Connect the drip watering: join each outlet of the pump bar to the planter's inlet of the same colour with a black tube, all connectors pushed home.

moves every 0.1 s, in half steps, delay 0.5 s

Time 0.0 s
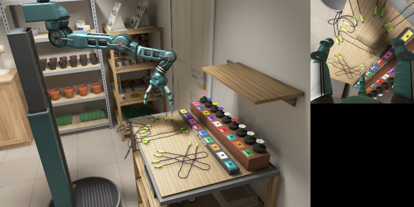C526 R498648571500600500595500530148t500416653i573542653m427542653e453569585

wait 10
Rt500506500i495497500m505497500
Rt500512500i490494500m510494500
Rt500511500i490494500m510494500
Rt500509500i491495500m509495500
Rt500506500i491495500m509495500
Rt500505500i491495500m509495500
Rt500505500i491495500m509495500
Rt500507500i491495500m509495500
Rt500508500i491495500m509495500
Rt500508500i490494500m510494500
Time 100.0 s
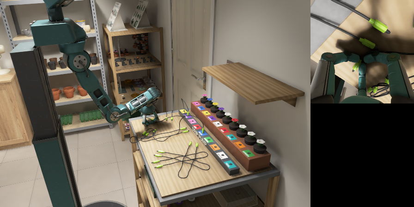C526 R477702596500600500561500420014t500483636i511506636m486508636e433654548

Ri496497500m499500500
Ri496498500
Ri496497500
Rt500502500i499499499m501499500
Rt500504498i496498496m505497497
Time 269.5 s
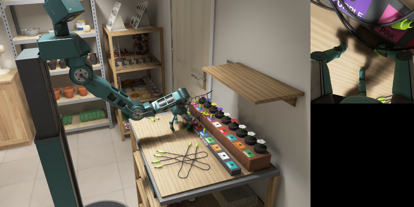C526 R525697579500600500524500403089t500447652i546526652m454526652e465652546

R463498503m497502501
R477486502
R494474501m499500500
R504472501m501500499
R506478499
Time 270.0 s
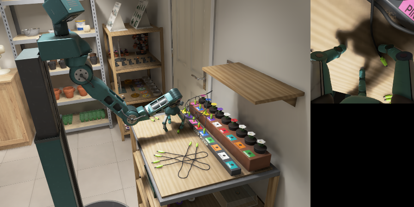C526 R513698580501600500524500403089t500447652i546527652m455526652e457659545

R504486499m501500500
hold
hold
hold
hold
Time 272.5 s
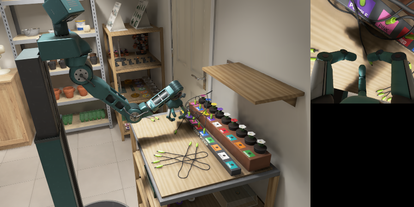C526 R521686580510599502526499404026t500477636i518510635m482510635e461655546

Rm496502502e489472496
Re491472496
R500500500e492474498
Re492478498
R500498500e494484499
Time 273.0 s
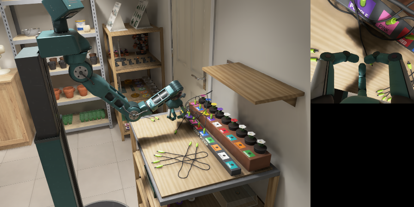C526 R521686580510599502526499404019t500481636i514508634m485508634e460652546

Re498490500
hold
hold
hold
hold
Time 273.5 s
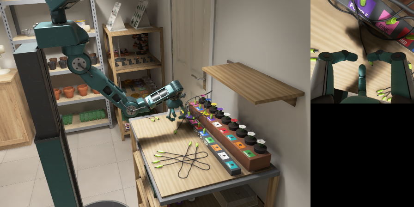C526 R521686580510599502526499404026t500479637i519511636m482511636e458644545

R499494485500498502500
R499492467499494504500
R499496447498490508500
R499506436496488511500
R501512445498490512500
R499514463498494510500
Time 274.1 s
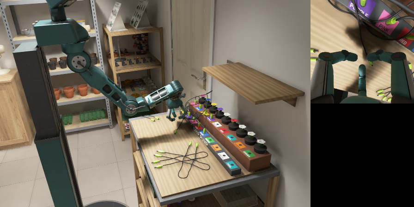C526 R521686580510599502526499404026t500479637i519511636m482511636e458643545

R500510482499496506500
hold
hold
hold
R498504491
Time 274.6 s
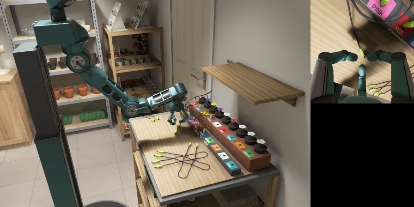C526 R520686567502600501534500406026t500479637i519511636m482511636e461641540

R495510483
R492512478498502500500
R492510480
R495506487
R499502496
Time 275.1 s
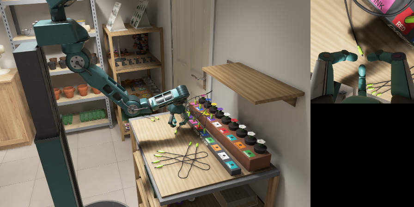C526 R520688565500600500536500407026t500479637i519511636m482511636e462641539

hold
hold
hold
R507506504498490498500
R517514507496476497500
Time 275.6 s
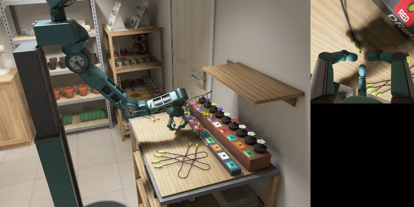C526 R519690560500600500535500406026t500479637i519511636m482511636e460643537

R523524515496458499500
R526530522496442499500
R517528528498432502500
R502522531501428504500
R488516528503438507500
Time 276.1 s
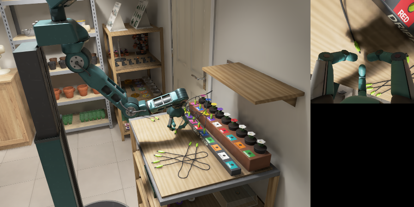C526 R519690560500600499536499407026t500479637i519511636m482511636e461642537

R482514521505452505500
R487516512504470501500
R493518505502488498500
R498514502
R500510500500500498500
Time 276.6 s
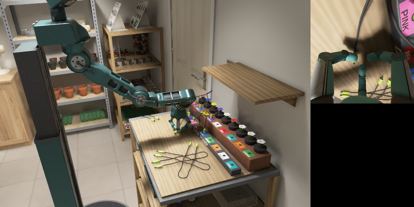C526 R524698566501600497580498440026t500479637i519511636m482511636e474628544

R502504500
hold
hold
hold
Rt500505500i496498500m504498500
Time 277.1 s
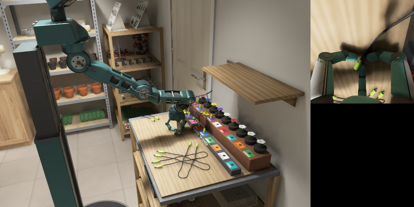C526 R521702569500600500592500461026t500479637i519511636m482511636e476624548

hold
Ri496498500
Rt500504500i496498500m504498500
Ri496498500m504498500
Rt500503500i496498500m504498500
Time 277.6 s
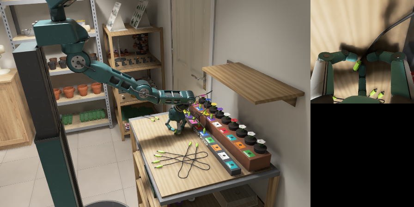C526 R521702569500600500592500462026t500479636i518511636m482511636e476624548

Rt500504500i496498500m504498500
Rt500499500i496498500m499500500
Ri496498500
Ri495497500
R498504498
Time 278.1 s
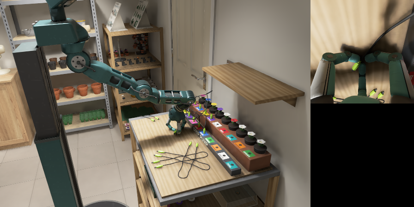C526 R521702569501600500592499462015t500485636i514508636m486508636e476624548

Ri496497500
Ri495497500
hold
Ri495497500
Ri495497500
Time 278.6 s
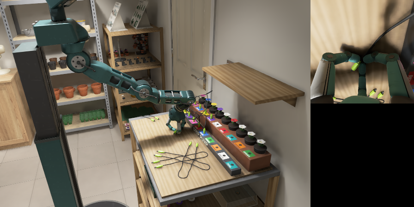C526 R521702570501600500592499462011t500485636i510506637m487508636e476624548

hold
Rt500503499i497498498m503498499
Rt500506497i495497494m507496496
Rt500508496i492495492m509495494
hold
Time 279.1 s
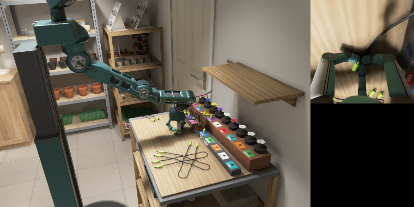C526 R522702570501600500592499462008t500484636i505503637m486508636e476624548

hold
hold
R498500498
R498496498500502502500
R500486500500510502500t500506497i493496494m504498497
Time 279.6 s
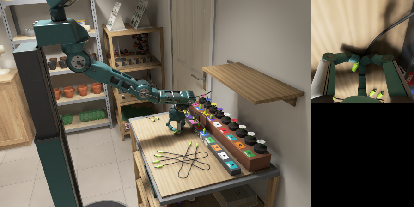C526 R521702569501600500592499462003t500485636i503502636m490506634e476624548

R502476500497518505500t500504498i495497496m502499499
R502468498494532509500t500503499i496498497m501500500
R508462500494542511500
R520458502497544505500
R536454503501542494500t500504498
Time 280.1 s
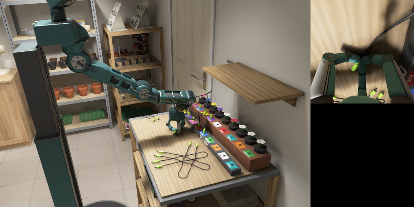C526 R521701569500600500592500460003t500486636i503502636m491505634e476624548

R549448502506536481500
R553440499510532469500
R546430497513530466500
R534420495515528464500i495497496m502499499
R520414492515526466500t500505497i494497495m503498498
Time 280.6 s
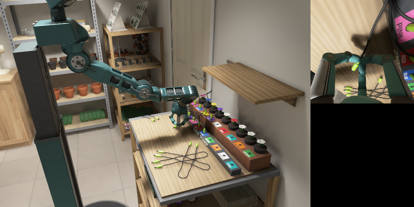C526 R523693569494600497576503435003t500485636i503502637m490506635e477623546

R506414491517524469500t500506497i493496494m504498497
R492414490519522469500i492496494m505497497
R482414490519520469500t500507496i492495493m505497496
R478422487518518471500i491495493m506497496
R485436485520514471500t500508496
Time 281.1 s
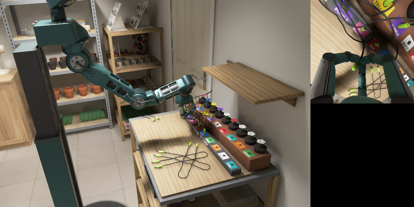C526 R537673569523597507550494413003t500485636i503502637m490506635e471632541

R517462479523510468500
R553486470524508462500i491495492
R584506458525510458500
R600518449524514454500
R603524443520520451500
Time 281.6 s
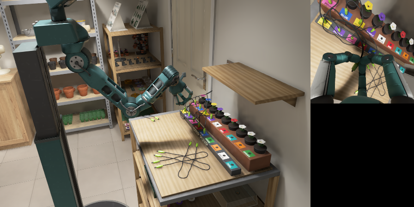C526 R534650566551585515531499405003t500486636i503502637m491505635e461642537

R602528441516526450500
R600532439508532453500
R595538436500536459500
R584546439490536467500
R568552448484534476500
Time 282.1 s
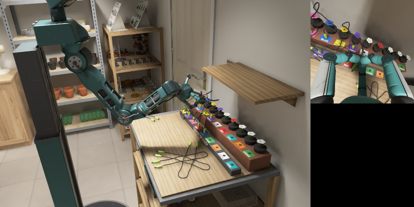C526 R554648556580555524522511403002t500486636i503502637m491505635e453647529

R543552468484526487500
R520548484489516494500
R507536495
R502520498498502502500t500507496i492495493m505497496
R500508500t500505498i494497496m502499499
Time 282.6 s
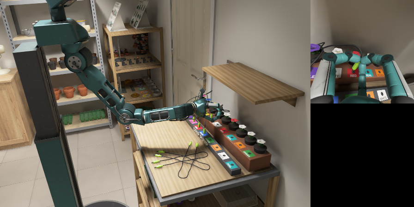C526 R579657538598521498496508400002t500486636i503502637m491505635e455646527

Rt500504498i495497496
hold
Ri495497496
Rt500501499i497498499m503498501
R500504502504500503500
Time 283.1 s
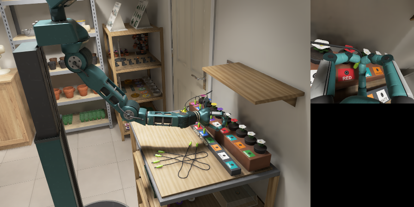C526 R584666534598516486486502401002t500486636i503502637m491505635e460643528

R501510506509502506500
R500518510514502511500m505497500
R500520510515502515500
R501520506512502513500t500501500m506497499
R504518503509502506500m507496498
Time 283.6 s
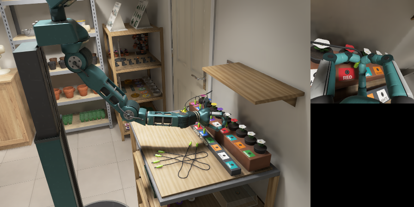C526 R583666534598517486486502401003t500485637i503502638m491505636e460643529

R504516501
R502512498m507496497
R500510498500500502500t500503499i494497496m505497496
R500508500t500505497i491495493m507496494
Rt500505497i490494492m509495493
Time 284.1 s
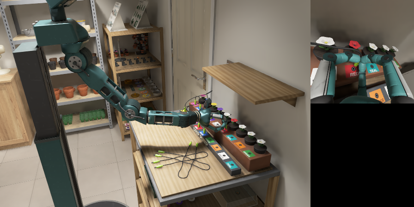C526 R583672537595528487483511402002t500486637i504502639m492505639e461642529

Rt500504497i490494491m510494492
R500500500t500504498i493496491
Rt500504498i492496491m511494492
Ri492495490m512493491
Rt500504497i491495490m512493491
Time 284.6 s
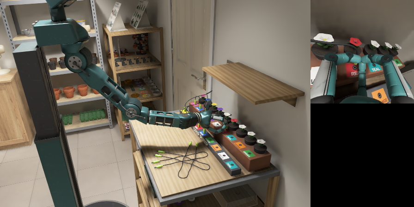C526 R584674536595529487483512402000t500489636i504502639m493504639e463640529

Rt500502499i493496493m509495494
Rt500499501i497498497m504497497
hold
Rt500499500i497498496m504498497
Ri497498496
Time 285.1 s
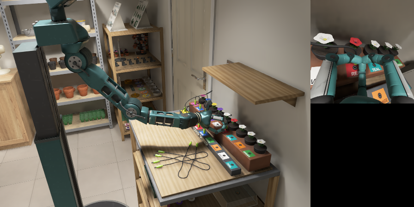C526 R584674536595529487483512402000t500490635i505503638m493504638e463640529

Rt500501499m505497496
Rt500503498i493496493m507496493
R500504500t500505497i491495491m509495492
R500506500t500503499i494496494m507496494
Rt500499501i498499498m502499498
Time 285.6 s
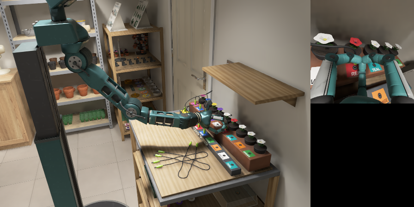C526 R584674536595529487483512402000t500489635i506503638m493504637e463640529

hold
Ri498499498
hold
Rt500501500i497498497m504498497
Rt500503502i501501500m499500500
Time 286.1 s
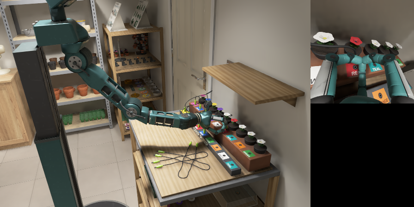C526 R584675536595529487483512402000t500491634i506503636m494504636e464640529

R500502500
R500506500t500504501
Rt500500499i501501498m498501499
Rt500501498i498499497m500500498
hold
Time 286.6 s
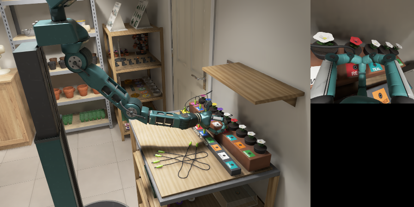C526 R584675536595529487483512402000t500490635i506504637m493504636e464640529

hold
R496504501
R494504501
R491502502
R489500502
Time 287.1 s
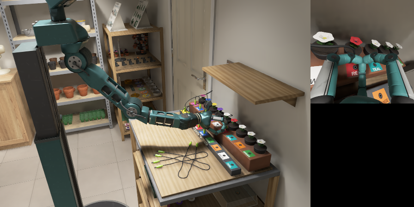C526 R584675536595529487483512402000t500492635i508505636m493504635e464639529

R487498502i497498499
R487498502
R489498502
R494498501t500503499i496498497m503498498
Rt500505497i493496495m507496496
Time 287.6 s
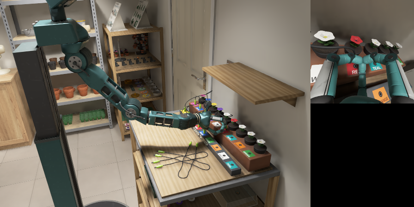C526 R583675537595529487483512402001t500492635i508505636m492504635e463641529

Rt500506497i491495494m508495495
Ri491495494
Rt500505497m508496495
hold
hold
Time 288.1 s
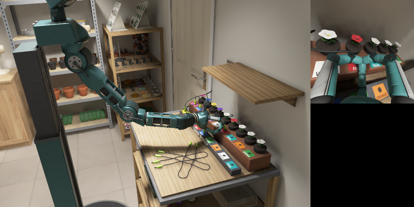C526 R580675537595529487483512402000t500493635i507504636m492504635e459644530

R496500501i491495493
R494500501m508495494
R491500502
R489500502
R489500502
R494500501
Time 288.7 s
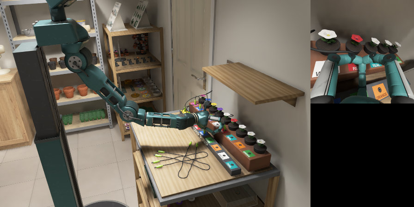C526 R580675537595529487483512402000t500493635i506504636m493504635e459644530

R496500501
hold
hold
hold
Rt500503497i493496494m506496495
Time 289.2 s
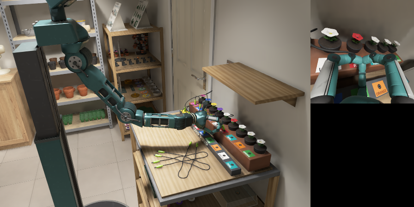C526 R578675537595529487483512402000t500493635i506504636m493504635e456646530

Rt500495500i502501498m498501499
Rt500486501i511506500m489506501
Rt500483503i514508501m486508502
Rt500488501m488507502
Ri507504501
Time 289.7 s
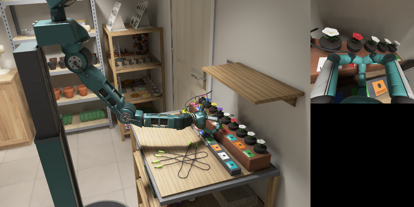C526 R577675537595529487483512402000t500493635i506504636m493504635e455646530

hold
Rt500499500
hold
hold
hold
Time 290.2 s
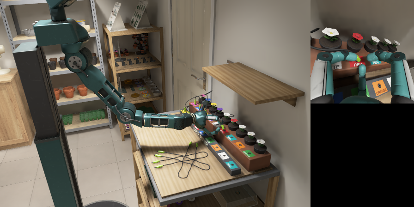C526 R578675537595529487483512402028t500477637i519511637m481511637e455646530

hold
hold
hold
hold
R500500502
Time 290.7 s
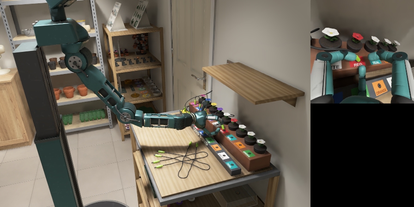C526 R578675537595529487483512402032t500475637i521512637m479512637e455646530

R499500504
R499498506
R499498506
R499500506
R497500504
hold
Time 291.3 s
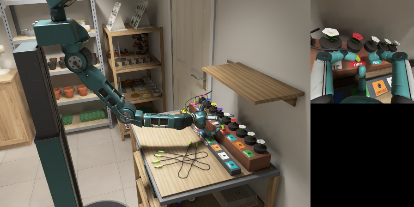C526 R578675537595529487483512402032t500475637i521512637m479512637e455646530

hold
hold
R502500502494496499500t500502499i498499499m502499499
R502500502488492498500t500506497i493496496m507496496
R500498500478486496500t500503499i497498498m503498498
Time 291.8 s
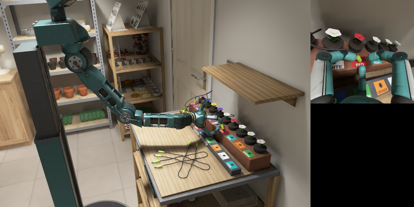C526 R577675539595529487483512402032t500475637i521512637m479512637e455646530

R500498500472478496500t500505498i493496496m507496496
R502500502468476496500t500498502i503502502m497502502
R502500502468476496500
R500500502468476496500
R500498500468476496500
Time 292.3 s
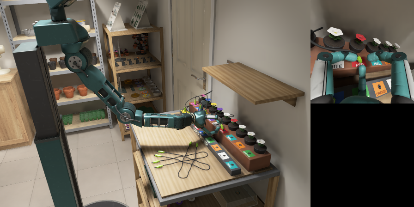C526 R577675539596527489487506401024t500479635i517510635m483510635e455646530

R502500502468476496500
R502500502468476496500
R502498500468476496500
R500500500470478496500
R500498502476482497500
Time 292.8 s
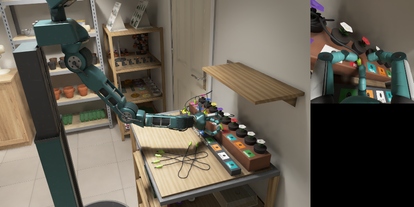C526 R577674540598522504509477403027t500478636i519511636m481511636e458644527

R500500502484488499500
R500502500
R500502498496498499500
hold
hold
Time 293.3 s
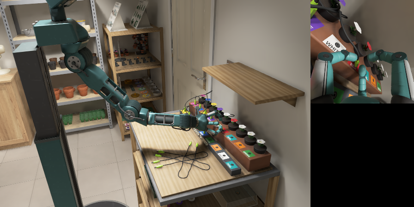C526 R578674541596520519527450418028t500478637i519511636m481511636e462640524

hold
R500504500496496499500
R500506498490490500500
R501508496486484499500
R503510495482480500500
